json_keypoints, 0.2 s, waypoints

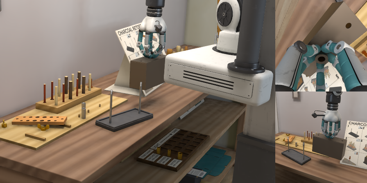R 528 -207 204, 1 1 -100, 100 -9 1, 18, tips 0 -15 145, 14 -6 145, 9 15 146, -12 14 146, -16 -5 145. Base. Camera -531 1188 580, 60 -75 -29, -77 -64 6
{"arm": {"points": [527.6, -207.6, 324.4, 509.3, -205.3, 204.3, 547.2, -208.6, 204.5], "thumb": [0.0, -14.7, 145.1], "index": [14.3, -5.7, 145.0], "middle": [9.3, 15.1, 146.2], "ring": [-12.4, 13.9, 146.0], "little": [-16.3, -5.4, 145.4]}, "base": [0.0, 0.0, 0.000]}

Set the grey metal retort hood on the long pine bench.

{"arm": {"points": [506.7, -237.7, 291.6, 486.0, -235.8, 171.5, 528.4, -239.6, 171.7], "thumb": [-1.0, 11.3, 126.1], "index": [-18.9, 12.5, 114.0], "middle": [-13.8, -18.8, 110.2], "ring": [16.5, -17.2, 110.0], "little": [20.7, 3.6, 113.4]}}
